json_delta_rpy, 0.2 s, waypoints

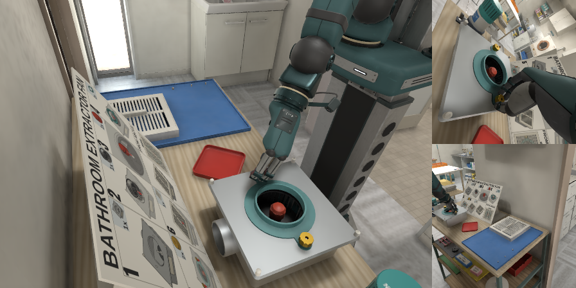R 555 242 102, 21 -18 -96, 70 71 2, 14, tips 14 32 124, 21 62 125, 4 61 124. Base. Camera 837 544 496, -38 -67 -64, -89 45 5

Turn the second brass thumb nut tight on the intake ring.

{"arm": {"position": {"x": 1.6, "y": -1.5, "z": -0.9}, "rotation": {"roll": 12.5, "pitch": 11.9, "yaw": -21.4}, "grip": 0.00, "thumb": {"thumb_x": 3.1, "thumb_y": 13.6, "thumb_z": -4.3}, "index": {"index_x": -0.4, "index_y": -7.5, "index_z": -2.6}, "middle": {"middle_x": 0.1, "middle_y": -2.5, "middle_z": -0.9}}}
